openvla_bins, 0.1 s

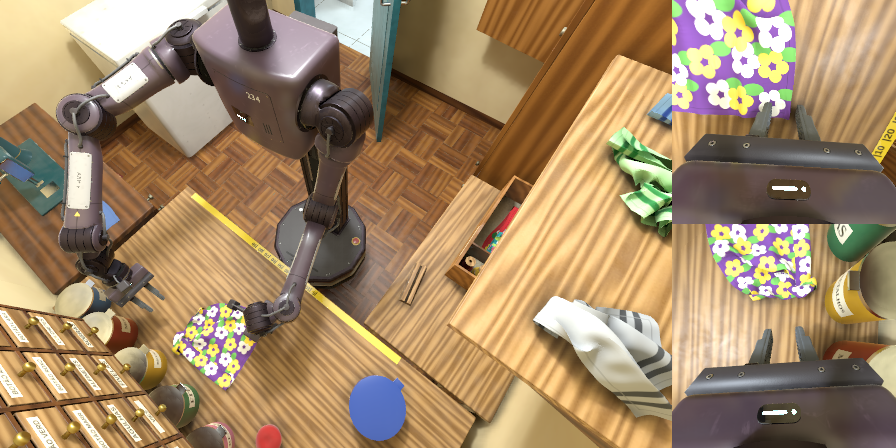R -542 234 937, 35 68 65, -55 71 -45, 32. L -226 313 993, -14 35 93, 52 -77 37, 34. Base. Camera 1879, -4 -41 -91

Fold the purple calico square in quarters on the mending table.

128 128 128 128 128 128 75 127 129 128 128 127 128 58 128 128 128
